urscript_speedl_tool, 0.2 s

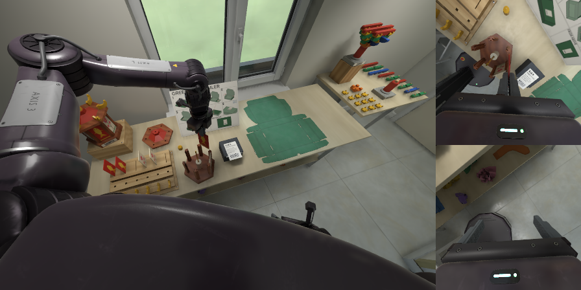R 292 682 47, 7 94 33, 97 0 -22, 110. L -72 539 393, -1 100 1, 55 0 83, 2. Base. Camera 822, 0 85 52, 100 0 0

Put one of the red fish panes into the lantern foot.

speedl(in_tool([-0.001, -0.002, -0.001, 0.00, 0.00, 0.00]), a=5) # right
rq_move(0) # right
speedl(in_tool([0.002, -0.002, 0.035, 0.00, 0.00, 0.00]), a=5) # left
rq_move(255) # left
set_base([0.000, 0.000, 0.00])
